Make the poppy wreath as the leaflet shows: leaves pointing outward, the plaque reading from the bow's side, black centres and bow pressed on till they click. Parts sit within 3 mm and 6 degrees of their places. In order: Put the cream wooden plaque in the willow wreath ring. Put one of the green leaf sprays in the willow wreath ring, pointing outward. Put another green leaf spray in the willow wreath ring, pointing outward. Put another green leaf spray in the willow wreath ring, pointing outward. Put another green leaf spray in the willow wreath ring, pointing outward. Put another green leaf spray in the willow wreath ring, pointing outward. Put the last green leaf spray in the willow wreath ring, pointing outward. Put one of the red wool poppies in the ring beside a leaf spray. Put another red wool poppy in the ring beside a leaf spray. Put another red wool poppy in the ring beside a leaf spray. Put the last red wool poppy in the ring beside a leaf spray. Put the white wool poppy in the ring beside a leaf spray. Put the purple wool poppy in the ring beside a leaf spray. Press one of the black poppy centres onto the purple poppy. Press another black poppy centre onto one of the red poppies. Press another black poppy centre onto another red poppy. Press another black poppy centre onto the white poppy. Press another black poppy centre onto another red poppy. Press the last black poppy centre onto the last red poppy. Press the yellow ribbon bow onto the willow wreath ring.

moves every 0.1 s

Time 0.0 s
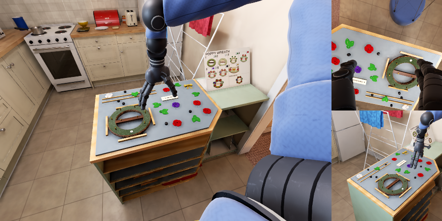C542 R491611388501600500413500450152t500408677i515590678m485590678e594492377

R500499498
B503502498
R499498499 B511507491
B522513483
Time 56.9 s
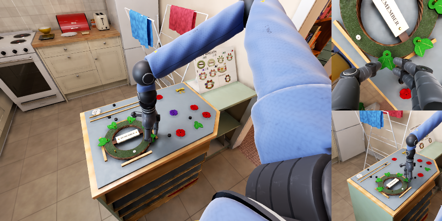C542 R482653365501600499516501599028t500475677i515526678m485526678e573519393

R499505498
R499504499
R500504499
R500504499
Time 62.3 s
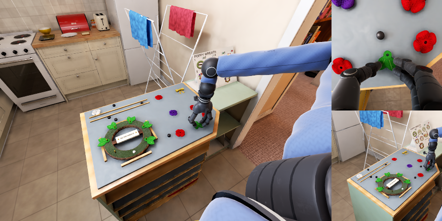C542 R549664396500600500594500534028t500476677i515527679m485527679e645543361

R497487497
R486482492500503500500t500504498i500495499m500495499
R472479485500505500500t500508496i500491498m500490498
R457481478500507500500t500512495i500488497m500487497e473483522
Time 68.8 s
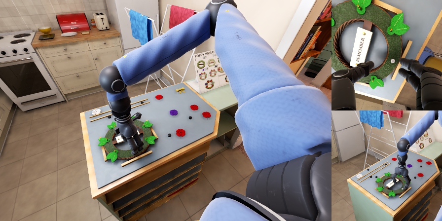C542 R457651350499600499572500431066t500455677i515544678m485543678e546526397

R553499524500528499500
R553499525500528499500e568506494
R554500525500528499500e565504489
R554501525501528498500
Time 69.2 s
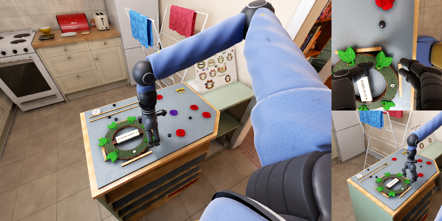C542 R484652363499600499531499405066t500455677i515544678m485543678e577528394

R553502524501527499500
R553503524500527499500e566512480
R554504525500527499500e563511477
R552504524501525499500e558513475
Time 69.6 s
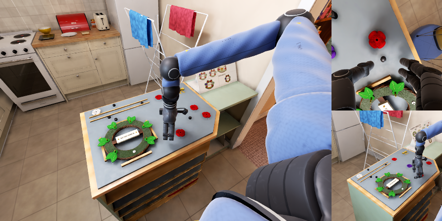C542 R507654375500600499489499401066t500455677i515544678m485543678e606534386

R545506520501521499500e548514477
R534508516500516499500e534513482
R521507510500510499500
R511505504501505499500
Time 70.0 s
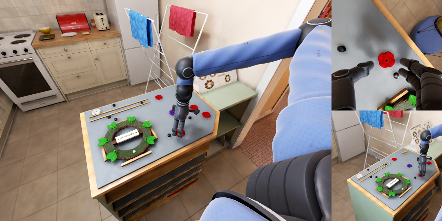C542 R520657381500600499470499405066t500455677i515544678m485543678e622538378

R504502501
hold
hold
hold
R499505499t500505500i500495500m500495500
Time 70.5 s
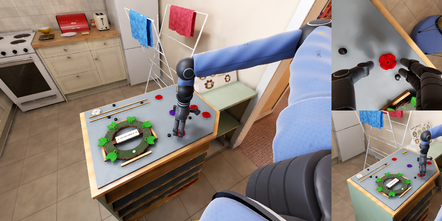C542 R521658382500600500468500405066t500455677i515544678m485543678e623539378

R499511499
R499511499t500505500i500495500m500495500
R499509498t500505500i500495500m500495500
R500505498t500505500i500495500m500495500
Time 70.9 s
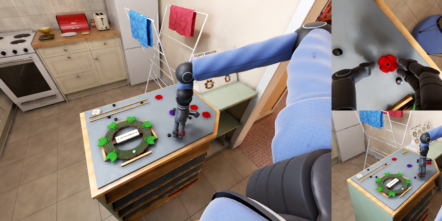C542 R521663381501600500468500405055t500460677i515538678m485538678e621541379

R500501499t500505500i500495500m500495500
Rt500505500i500495500m500495500
Rt500505500i500495500m500495500
Rt500500499i500495500m500499500
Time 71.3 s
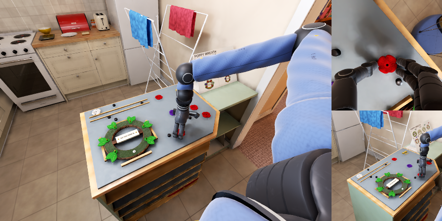C542 R521663381500600500468500405048t500465677i515535678m485536678e622541379

Rt500504499i500497499m500497499
R499499499t500508498i500494499m500494499
R499493499t500512497i500491498m500491498
R498486499
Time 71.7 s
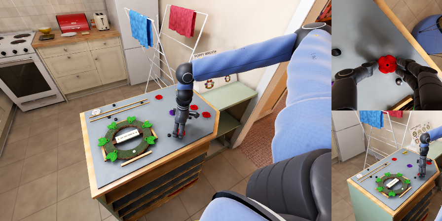C542 R521663381500600500468500405046t500466676i515534678m485535678e622541379

R488478496500502500500t500511497i500491498m500491498e492488503
R475474492500503500500
R459476489500504500500
R449481487500506499500e450485523
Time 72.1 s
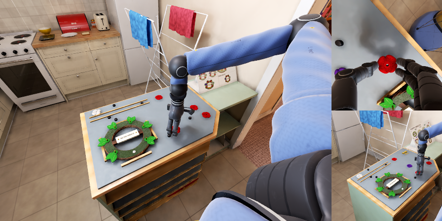C542 R510653379500600500464500407045t500466676i515534678m485534678e612535383

R443485486500507499500e442485524
R441488485500507500500e441488521
R442492485500507501500e441491517
R444496485499507501500e443494514
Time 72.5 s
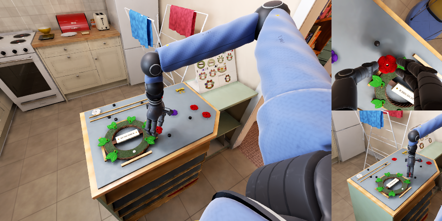C542 R486648373501600500454501411045t500466676i515534678m485534678e584528393

R451500486499506501500e447487509
R461503490500504501500e457487505
R475504493500502501500e475497503
R488504496500501501500e490505502
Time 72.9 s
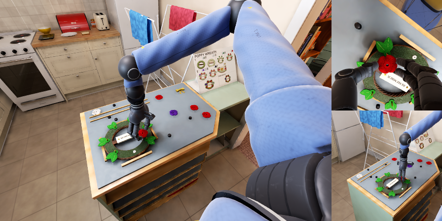C542 R469650368501600500448500415045t500466676i515534678m485534678e564523395

R496502498e499505501
Re502503500
hold
hold
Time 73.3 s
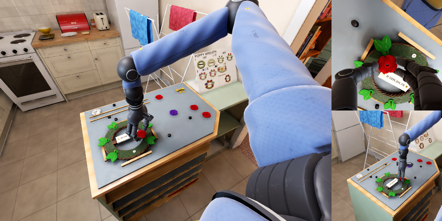C542 R467651368500600500448500415045t500466676i515534678m485534678e563524395

hold
R502499498
R504499497
R505499497
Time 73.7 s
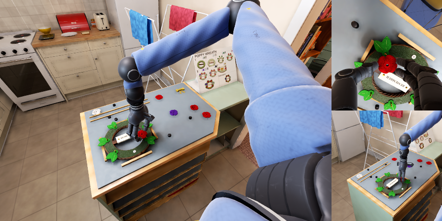C542 R469651367500600500448500415045t500466676i515534678m485534678e564524395

R505500497
R505500497
R505499497
R505499497
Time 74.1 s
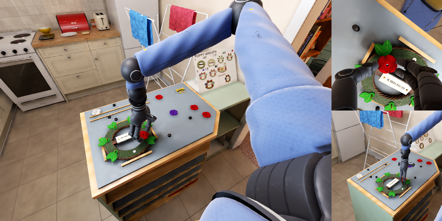C542 R471651367500600500448500415045t500466676i515534678m485534678e566524395

R505500497500499500500
R505500497
R505500497
R504500497
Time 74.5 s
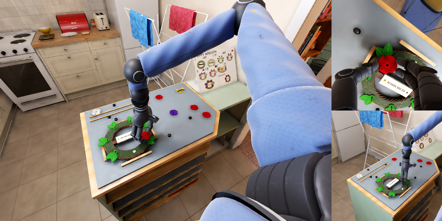C542 R473652366500600500449500414045t500466676i515534678m485534678e569525395

R503501497
R502502497
R501504498
R500504499
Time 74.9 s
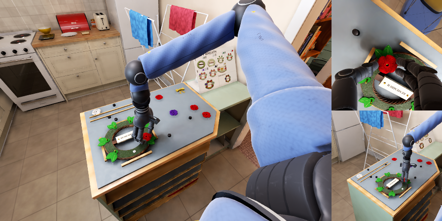C542 R474654366500600500449500414045t500466676i515534678m485534678e569526395

R499504499
R499504499
R500505499
R500506499
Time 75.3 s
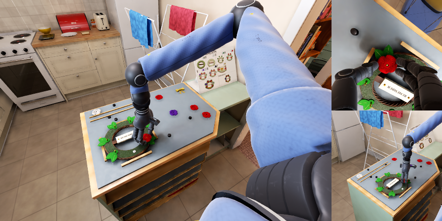C542 R474656366500600500449500414045t500466676i515534678m485534678e569528396

R500505499
R500502498
hold
hold
R500499499t500509498i500493498m500492498
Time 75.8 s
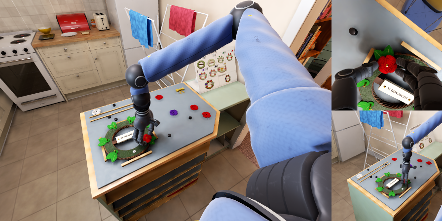C542 R474657366500600500449500414045t500466676i515534678m485534678e568529396

R500498499t500504499i500497499m500497499
Rt500499500i500501500m500501500e499497500
R499497499t500498500i500502500m500502500
R499492498t500497500i500503500m500503500
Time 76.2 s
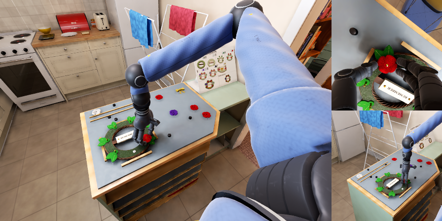C542 R474657366500600500449500414048t500465676i515535678m485536678e568528396

R501487500t500496500i500504500m500504500
R510483508500501499500t500491500i500508500m500507500
R520482518500503499500e532491493
R533486530500505500500e548496489
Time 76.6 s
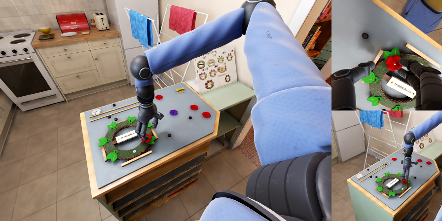C542 R481650372500600500446500416063t500457676i515542678m485542678e576525394

R543493539500507500500m500502500e556503486
R547497543501508500500e556507484
R547498543501508499500e551509484
R546499542501507499500e548508483
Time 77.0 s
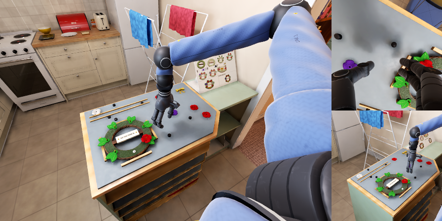C542 R501649391500600499437500423065t500455676i515543678m485543678e599527387

R546501542501507499500e543510483
R546502542501508499500e537512484
R547502543501508499500e534510484
R547503543501507499500e530510485
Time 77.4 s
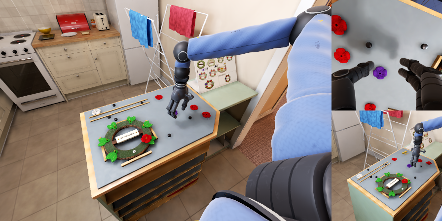C542 R521650411500600499428499430065t500455676i515543678m485543678e617531380

R546504543501507499500e525510487
R546506543501507499500e520510489
R544507541501507499500e516509491
R538509535502506499500e511509494
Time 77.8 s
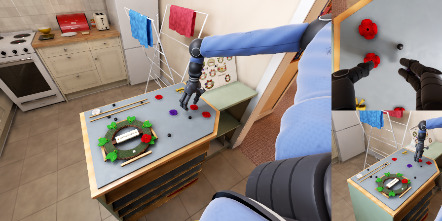C542 R539653428500600498422499438065t500455676i515543678m485543678e626534375

R530509528502505499500e508507496
R519507517
R509505508
R502502503
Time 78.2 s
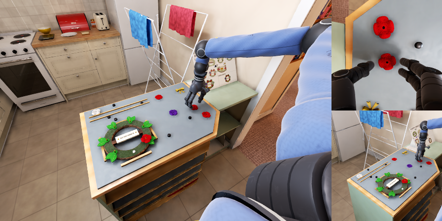C542 R548658437500600499419500441065t500455676i515543678m485543678e629537373

hold
hold
hold
R500505498t500505500i500495500m500495500
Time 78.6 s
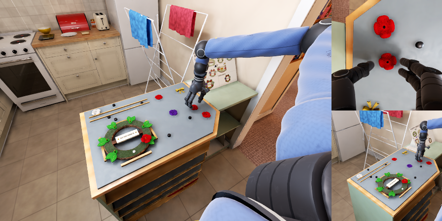C542 R548658437501600500419501441065t500455676i515543678m485543678e628537374

R499511499
R499512499t500505500
R499508499t500505500i500495500m500495500
R500504498t500505500i500495500m500495500
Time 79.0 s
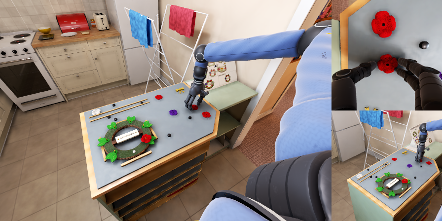C543 R548663437501600500419501441053t500462676i515538678m485537678e628539374

R500501498t500505500m500495500
Rt500505500i500495500m500495500
Rt500501500m500495500
Ri500500501m500499500
Rt500504499i500497499m500497499
Rt500509498i500495499m500494499
R500500499t500512497i500492498m500492498
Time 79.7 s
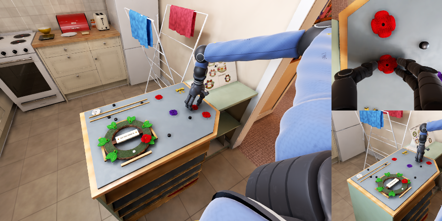C542 R548663437500600500419500441047t500465677i515535678m485535678e628539374

R500498499
R500493499i500491498m500491498
R497486498500501500500
R484480493500502500500m500491498e492490504
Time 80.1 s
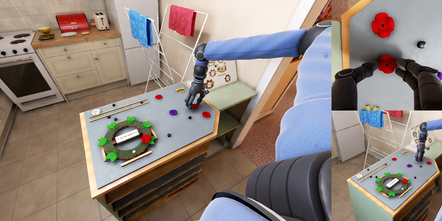C543 R548661437500600500419500442045t500466676i515534678m485534678e628538374

R468478489500504500500
R452480485500506500500
R443486481500507500500
R440490480500507500500e463491520
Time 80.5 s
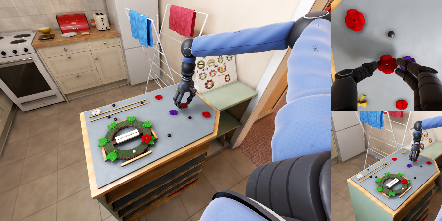C542 R529654431501600500414501448045t500466676i515534678m485534678e618534380

R439491479500507500500e457491521
R439492479499507500500e457494520
R438493479499507501500e455496519
R438494479500507501500e452498518
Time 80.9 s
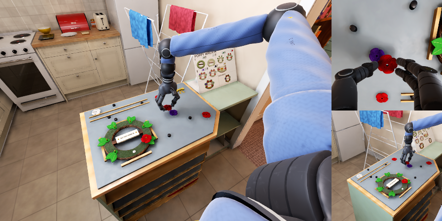C542 R499651421501600500409501459045t500466676i515534678m485534678e598530388

R439496479500507501500e452499516
R438496479500507501500e449501515
R439497479500507501500e447502513
R438498479500507501500e447502511
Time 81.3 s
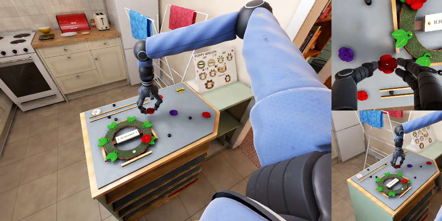C542 R475650413501600500405501468045t500466676i515534678m485534678e575528394

R440499479500507501500e447504509
R448499482500506501500e454504506
R459500486500504501500
R473500490500502501500
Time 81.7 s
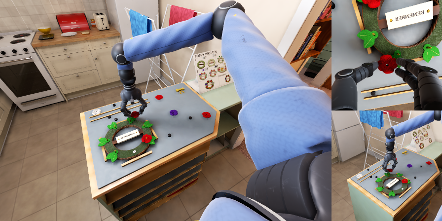C542 R452651404501600500403501477045t500466676i515534678m485534678e555529397

R486500494
R494499497
hold
hold
hold
